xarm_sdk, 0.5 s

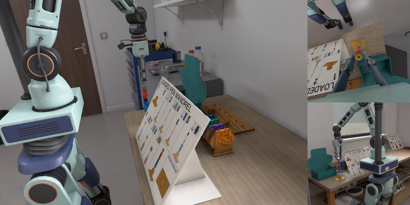R 381 169 229, 0 0 -100, 4 100 0, 32. Base. Camera 237 -737 501, 18 90 -39, 97 -23 -9
arm.set_servo_cartesian([380.8, 169.2, 229.2, 179.8, -0.2, 177.8])
arm.set_gripper_position(199)
base.move(0.0, 0.0, 0.0)

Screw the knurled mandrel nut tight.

arm.set_servo_cartesian([380.3, 168.7, 229.3, 179.9, 0.1, 241.6])
